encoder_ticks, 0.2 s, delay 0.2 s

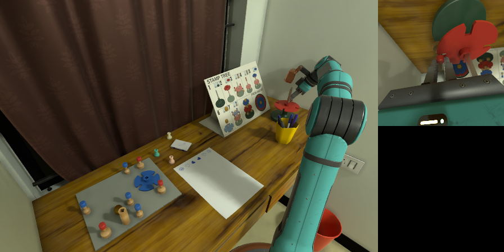R joints 81 18 78 32 79 -85, 301 -775 106, 52 -1 -85, 1 100 0, 17. Camera 119 359 617, 52 -64 -56, -79 -61 -4
2968,2256,2940,2407,2945,1078,17

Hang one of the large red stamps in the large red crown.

2967,2245,2961,2410,2940,1075,0
